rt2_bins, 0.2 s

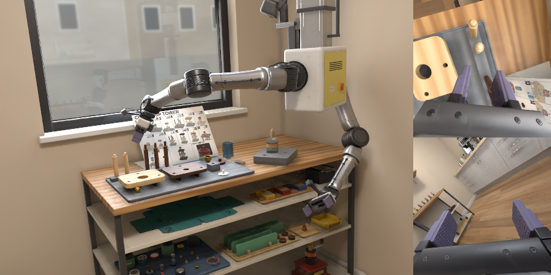R -98 238 682, -7 100 5, 85 8 -52, 94. L 626 563 988, 36 32 -88, 66 -75 -1, 38. Base. Camera -733 1728 1344, 62 -76 -21, -78 -62 -6

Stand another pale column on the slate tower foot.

0 128 128 128 128 128 128 0 140 147 113 129 126 119 153 128 128 128
